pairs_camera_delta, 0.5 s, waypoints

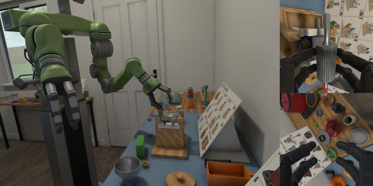R -172 69 410, 37 87 -32, -37 45 81, 38, tips 18 -27 147, 18 27 146, -18 27 146, -18 -27 146. L 132 53 855, 65 76 -4, 70 -63 -33, 33, tips 19 24 146, 18 -25 146, -18 -25 146, -18 24 146. Base. Camera 466, -8 -97 -21

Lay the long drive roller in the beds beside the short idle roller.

R: position x=+0 y=+0 z=+0 rotation rx=-0.1 ry=+0.0 rz=+0.0 grip=+1 index index_x=+0 index_y=+0 index_z=+0 middle middle_x=+0 middle_y=+0 middle_z=+0 ring ring_x=+0 ring_y=+0 ring_z=+0 | L: position x=-7 y=+56 z=+8 rotation rx=-0.1 ry=+1.4 rz=-9.4 grip=-15 thumb thumb_x=+0 thumb_y=-26 thumb_z=-11 index index_x=+0 index_y=+36 index_z=-17 middle middle_x=+0 middle_y=+37 middle_z=-18 ring ring_x=+0 ring_y=-35 ring_z=-16 | base forward=+0 left=+0 turn_left=+0.0
